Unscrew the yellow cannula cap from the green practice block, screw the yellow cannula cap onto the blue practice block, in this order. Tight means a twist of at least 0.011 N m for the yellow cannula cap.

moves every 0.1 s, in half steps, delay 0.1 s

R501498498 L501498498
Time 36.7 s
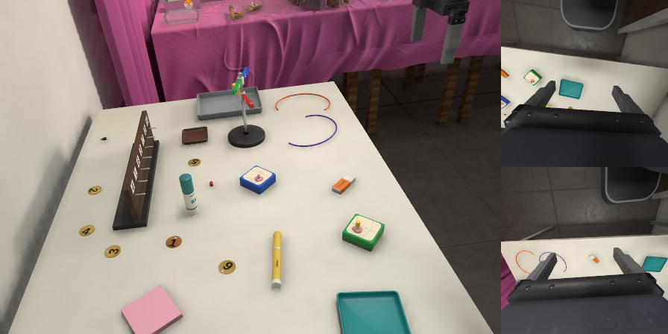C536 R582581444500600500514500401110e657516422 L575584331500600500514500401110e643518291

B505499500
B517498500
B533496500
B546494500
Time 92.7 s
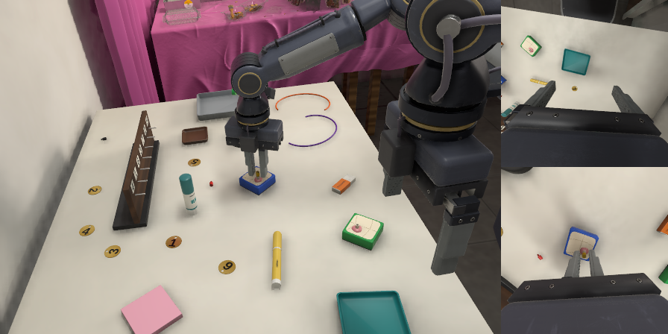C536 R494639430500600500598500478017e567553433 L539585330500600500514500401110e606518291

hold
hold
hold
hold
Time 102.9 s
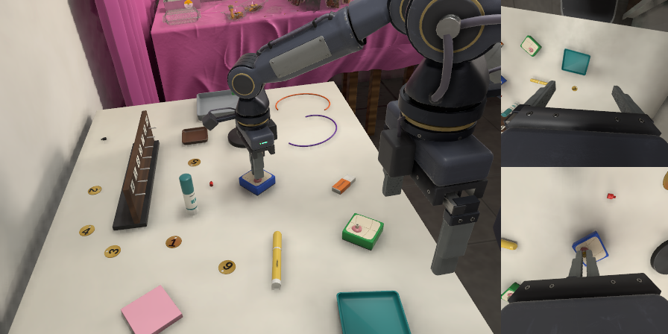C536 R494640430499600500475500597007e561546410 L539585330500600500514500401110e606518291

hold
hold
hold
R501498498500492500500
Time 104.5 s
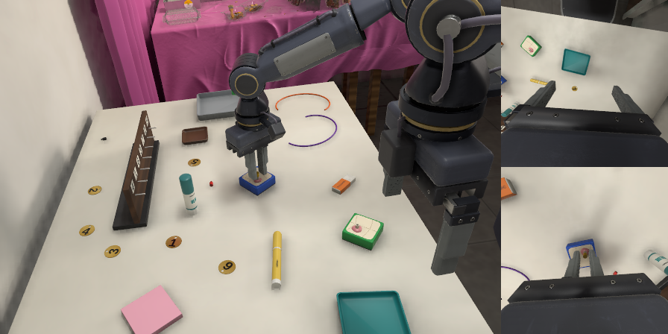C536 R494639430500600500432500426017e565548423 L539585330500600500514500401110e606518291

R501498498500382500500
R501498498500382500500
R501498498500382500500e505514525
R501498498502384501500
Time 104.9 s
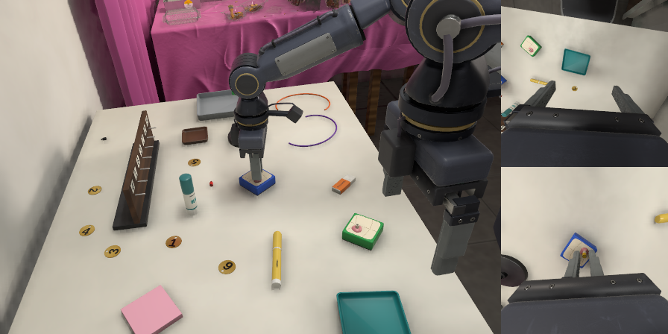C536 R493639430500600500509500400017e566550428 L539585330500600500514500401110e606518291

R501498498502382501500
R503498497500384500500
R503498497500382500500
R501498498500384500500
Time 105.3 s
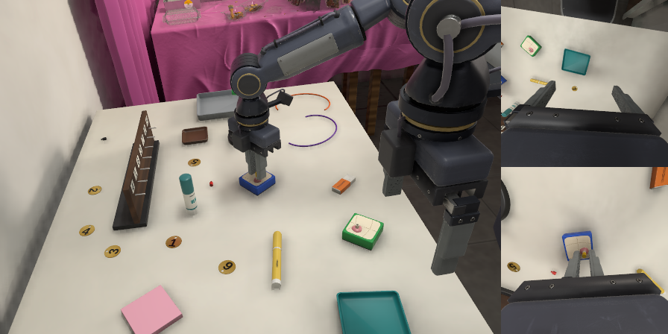C536 R493639430500600500574500433017e566551431 L539585330500600500514500401110e606518291

R501498498500384500500
R501498498500390500500
R501498498500430500500
hold
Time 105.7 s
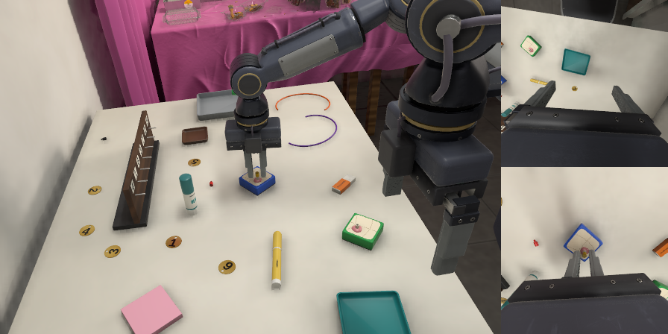C536 R493639430500600500600500508017e567554435 L539585330500600500514500401110e606518291

hold
hold
R503498500
R504498498500500500495
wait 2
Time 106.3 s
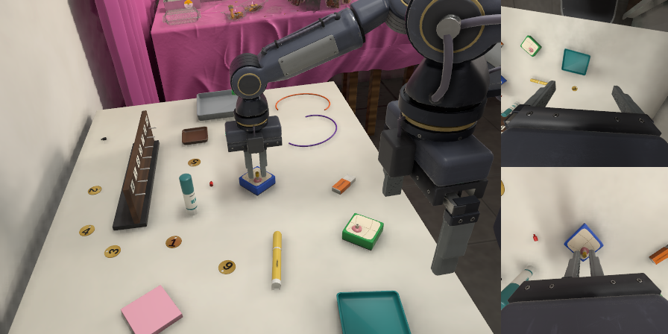C536 R493639430500600500600500509017e567554435 L539585330500600500514500401110e606518291

hold
hold
R501498498502500501497
hold
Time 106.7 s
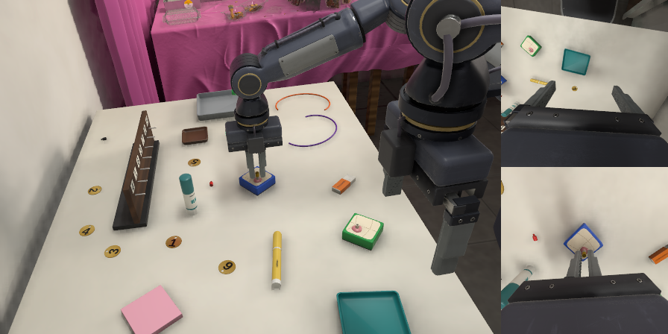C536 R493639430500600500600500509012e567554435 L539585330500600500514500401110e606518291

R503498500500500500497
hold
hold
R503498500500508500500
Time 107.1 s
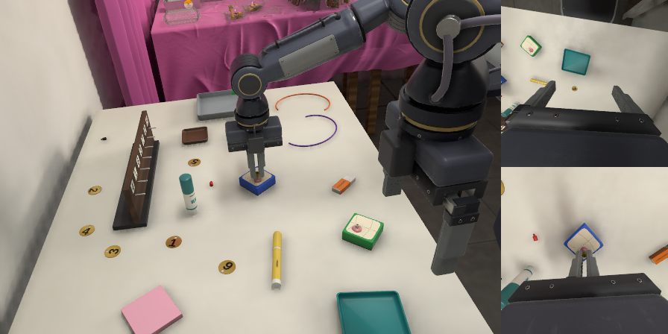C536 R493639430500600500600500509007e567554435 L539585330500600500514500401110e606518291

R503498500500546500500e498502499
R503498500500588500500
R503498500500610500500
R501498498500618500500
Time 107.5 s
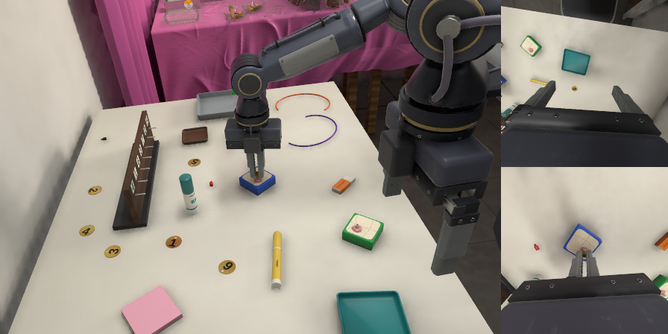C536 R493639430500600499598500479007e567553434 L539585330500600500514500401110e606519291

R501498498500618500500
R501498498501618498500
R503498497501616498500
R503498497500618500500
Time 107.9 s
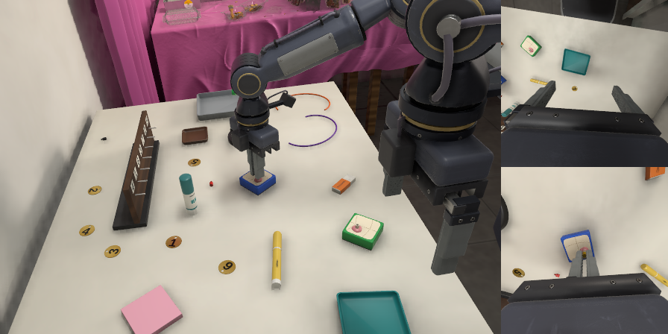C536 R493639430500600500550500413007e566551430 L539584330500600500514500401110e606519291

R503498497500616500500
R504498498500616500500e495494485
R504498498500616500500
R503498497500618500500
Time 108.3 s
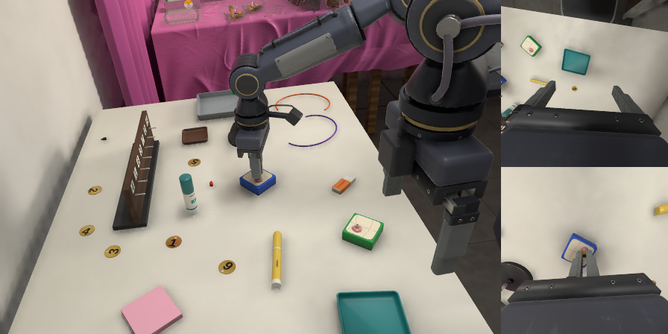C536 R493639430500600500469500405007e565549425 L539585330500600500514500401110e606518291

R501498498500616500500
R501498498500616500500
R501498498500618500500
R501498498500616500500
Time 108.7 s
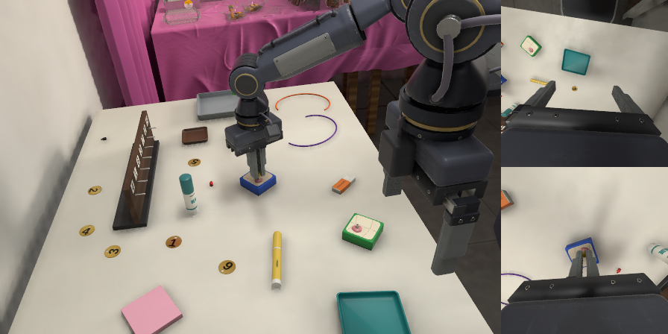C536 R494640430500600500408500460007e564547421 L539585330500600500514500401110e606518291

R501498498502618501500
R501498498502616501500
R503498500500616500500
R503498500500616500500e493500481
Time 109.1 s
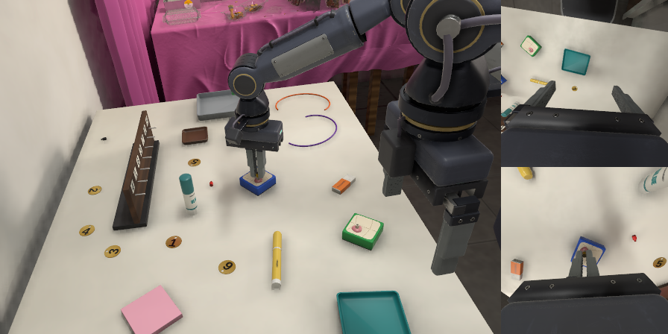C536 R494640430500600500409500541007e563546415 L539585330500600500514500401110e606518291

R502498501502618501500
R502498501502610501500
R502498501500568500500
R501498498500528500500
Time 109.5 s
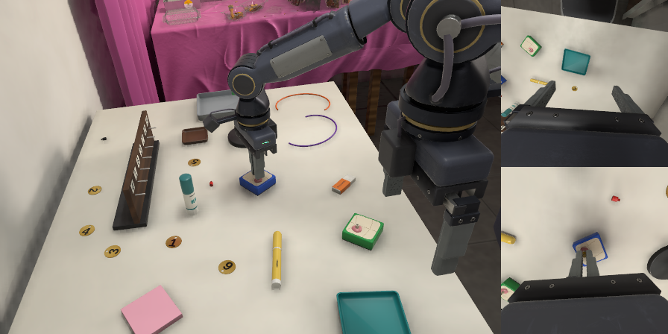C536 R494640430500600500468500595007e561546410 L539585330500600500514500401110e606518291

R501498498
hold
R501498498500502500500
R501498498500516500500
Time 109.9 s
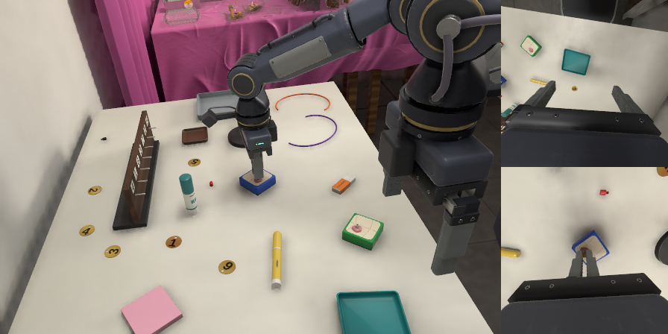C536 R494640430500600500480500598007e561546410 L539585330500600500514500401110e606518291

R501500498500528500500
R501500498502536501500
R503502500502538501500
R503500500500540500500
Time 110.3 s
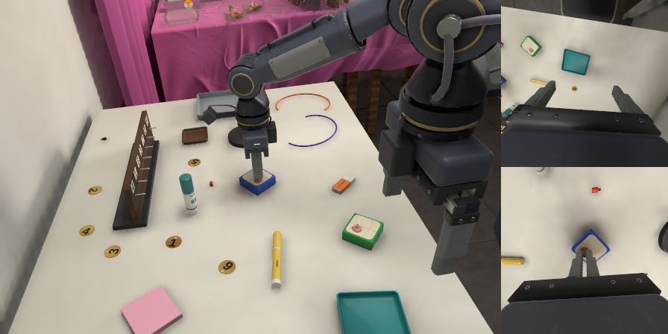C536 R494640430500600500497500600007e561546408 L539584330500600500514500401110e606518291

R503500500500538500500
R503502500500538500500
R503502500500538500500
R503502500501540498500
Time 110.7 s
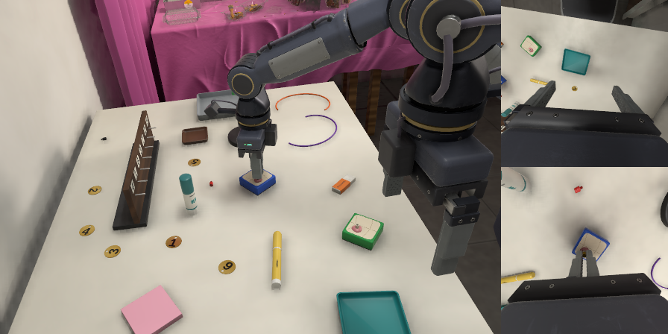C536 R494640430499600499525501597007e560546405 L539585330500600500514500401110e606518291

R503500500501536498500
R503498500501522498500
hold
hold
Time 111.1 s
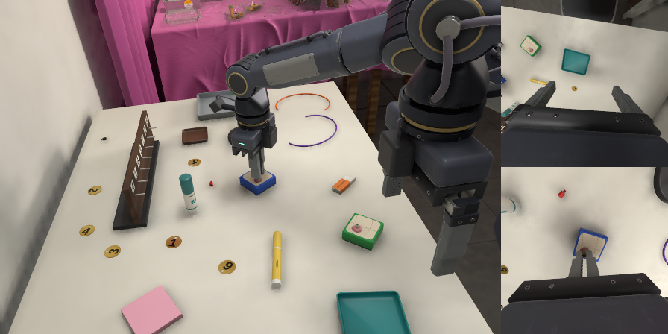C536 R494640430500600499547501588007e555552389 L539585330500600500514500401110e606518291

hold
R501498498500500500515
hold
hold
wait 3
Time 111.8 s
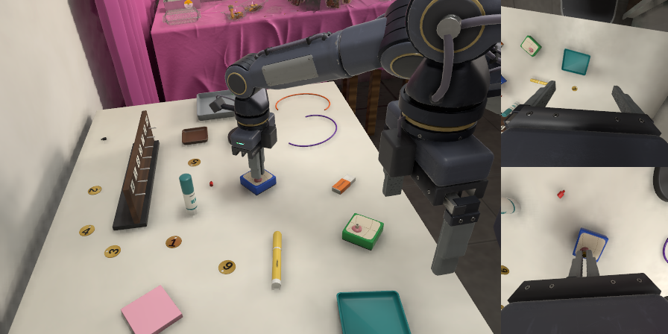C536 R494640430500600499547500588007e554553389 L539584330500600500514500401110e606518291

hold
hold
R503494500500494500511
R503474500502466501500
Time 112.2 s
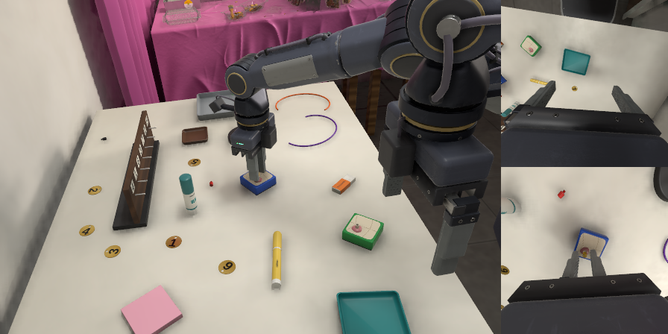C536 R494640430500600499547500588029e554553389 L539585330500600500514500401110e606518291

R506450500502436501533
R508424499500420500500
R513408501500416500500
R523400501500414500500
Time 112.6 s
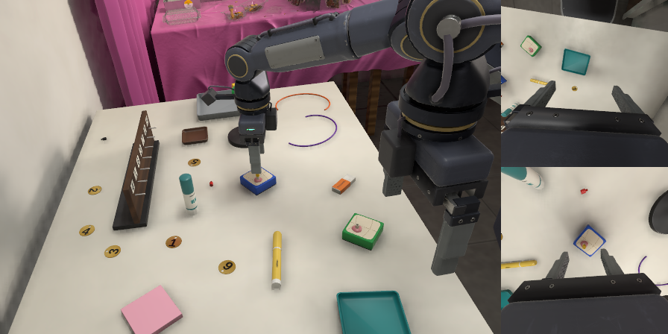C536 R495628430500600500503500600066e558547391 L539585330500600500514500401110e606518291

R530408502500416500500
R531428504500416500500
R527452502501422498500
R516476500501450498500
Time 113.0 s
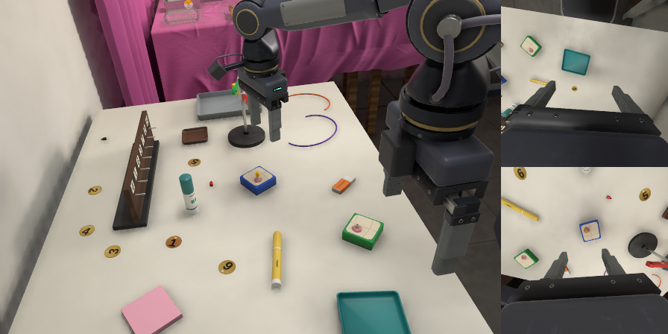C536 R500611431499600500446500584066e567536395 L539584330500600500514500401110e606518291

hold
R503498500500498500500
hold
hold
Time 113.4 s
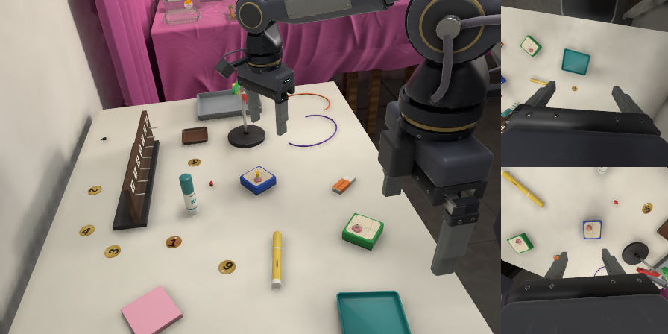C536 R501610431500600501433499575066e570533396 L539585330500600500514500401110e606518291

hold
hold
hold
hold
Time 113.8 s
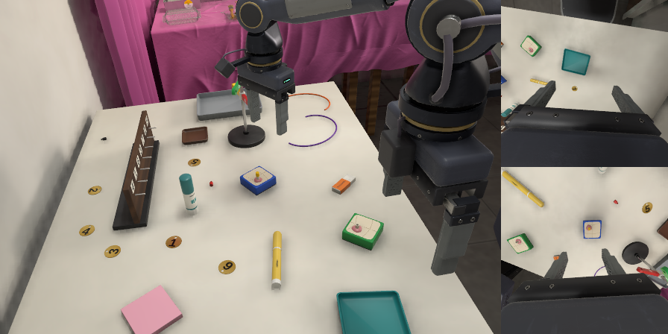C536 R501610431500600501434499575066e570533396 L539585330500600500514500401110e606518291

hold
hold
hold
hold
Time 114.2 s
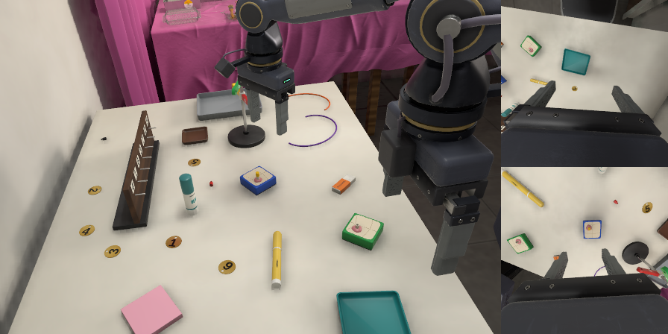C536 R501610431500600501434499575066e570533396 L539585330500600500514500401110e606518291

done
